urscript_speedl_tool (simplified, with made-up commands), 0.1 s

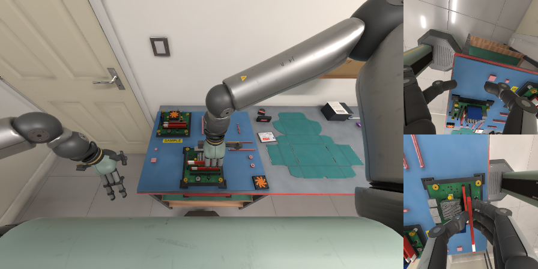R 46 518 238, 2 100 -7, 0 -7 -100, 1, tips 0 -10 145, 23 8 146, 0 8 146, -23 9 146. L -328 557 208, 17 98 4, -17 -1 98, 46, tips 0 33 129, 23 -103 129, 0 -31 131, -23 -102 129. Base. Head 0 54. Camera 691, 0 81 58, 100 0 0

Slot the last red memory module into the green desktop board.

right: speedl(in_tool([0.016, 0.015, 0.103, 0.00, 0.00, 0.00]), a=5)
right: rq_move(255)
right: set_thumb([0.000, 0.000, 0.000])
right: set_index([0.000, 0.000, 0.000])
right: set_middle([0.000, 0.000, 0.000])
right: set_ring([0.000, 0.000, 0.000])
left: speedl(in_tool([0.000, 0.000, 0.000, 0.00, 0.00, 0.00]), a=5)
left: rq_move(162)
left: set_thumb([0.000, 0.000, 0.000])
left: set_index([0.000, 0.000, 0.000])
left: set_middle([0.000, 0.000, 0.000])
left: set_ring([0.000, 0.000, 0.000])
set_base([0.000, 0.000, 0.00])
set_head([0.00, 0.00])
